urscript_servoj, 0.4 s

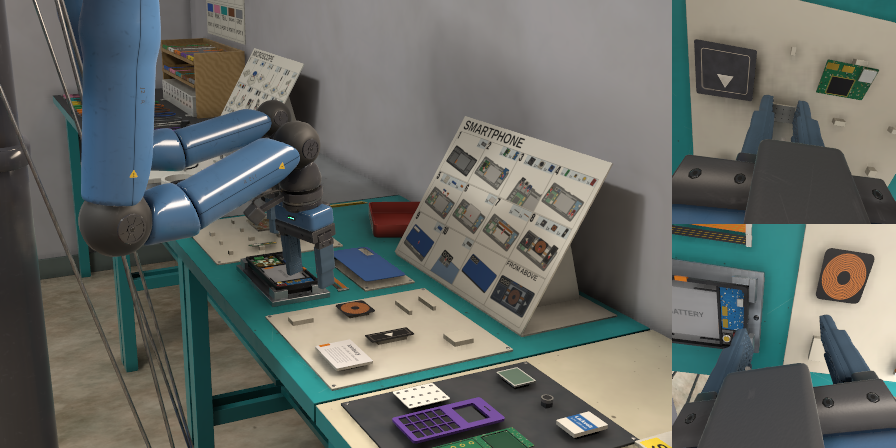R joints -16 -15 122 1 -101 -2, 352 -135 61, 11 4 -99, 31 -95 -1, 70. L joints 8 2 99 11 -103 -96, 440 226 23, -1 -19 -98, -100 0 1, 23. Torso joints 702. Base. Camera -170 -1396 585, 39 87 -31, 91 -41 0
servoj([-0.2801, -0.2562, 2.1331, 0.0115, -1.7592, -0.0332]) # right
rq_move(65) # right
servoj([0.1449, 0.0271, 1.7274, 0.1921, -1.7898, -1.6804]) # left
rq_move(193) # left
set_torso([0.702])
set_base([0.000, 0.000, 0.0000])

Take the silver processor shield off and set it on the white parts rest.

servoj([-0.1670, -0.2097, 2.1173, 0.0026, -1.9023, 0.1585]) # right
servoj([0.1444, 0.0252, 1.7244, 0.1914, -1.7838, -1.6811]) # left
rq_move(255) # left
